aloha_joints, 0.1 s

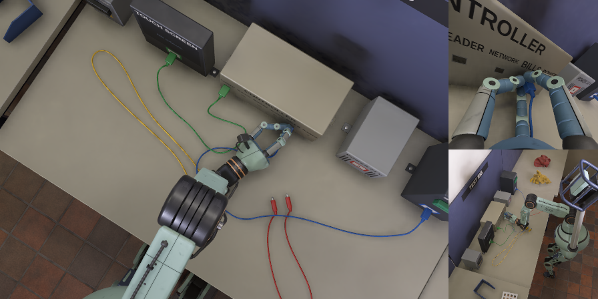R joints -4 65 106 22 -87 88, 634 -53 50, 95 -32 -2, -32 -95 1, 2, tips 0 -4 142, 11 2 145, -11 2 145. Torso joints 290. Base. Camera 391 -10 1184, 10 6 -99, 54 -84 0
[-0.061, 1.127, 1.853, 0.388, -1.511, 1.543, 0.01, 0.000, -0.004, 0.142, 0.011, 0.002, 0.145, -0.011, 0.002, 0.145, 0.290, 0.000, 0.000, 0.000]

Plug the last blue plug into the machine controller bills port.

[-0.055, 1.117, 1.869, 0.364, -1.505, 1.545, 0.00, 0.000, -0.002, 0.141, 0.006, 0.000, 0.143, -0.005, 0.000, 0.143, 0.290, 0.000, 0.000, 0.000]
